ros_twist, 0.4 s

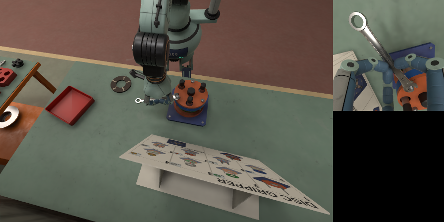R 487 -81 108, -5 1 -100, -53 84 4, 8, tips 0 -9 133, 17 9 133, -7 2 133. Base. Camera 806 -47 614, -48 -2 -88, 1 100 -2

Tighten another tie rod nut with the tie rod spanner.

twist: {linear: {x: -0.022, y: -0.001, z: 0.000}, angular: {x: 0.00, y: 0.02, z: -0.29}}
gripper: {position: 0.000}
thumb: {thumb_x: 0.000, thumb_y: 0.000, thumb_z: 0.000}
index: {index_x: 0.000, index_y: 0.000, index_z: 0.000}
middle: {middle_x: 0.000, middle_y: 0.000, middle_z: 0.000}
cmd_vel: {linear: {x: 0.000, y: 0.000}, angular: {z: 0.000}}
